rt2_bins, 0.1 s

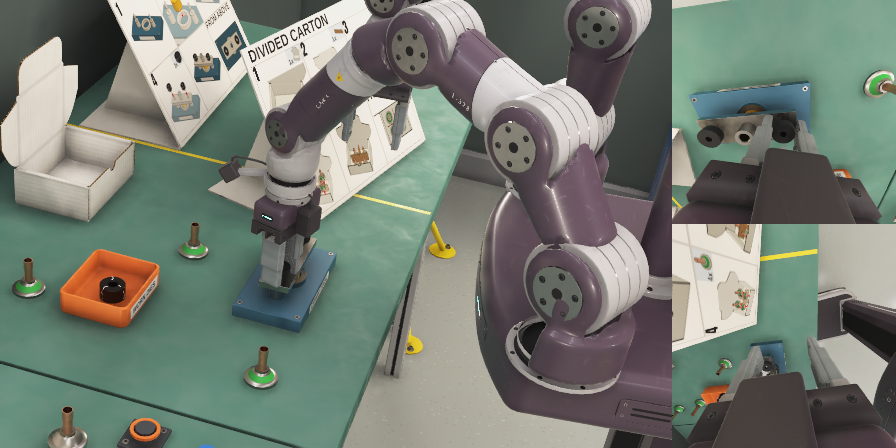R 326 -286 190, -1 0 -100, -100 7 1, 64. L 416 -74 66, -1 1 -100, 42 91 0, 33. Base. Camera 276 1213 948, 5 -85 -52, -98 -13 12

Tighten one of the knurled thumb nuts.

0 128 128 128 128 128 128 82 128 128 128 128 128 128 149 128 128 128
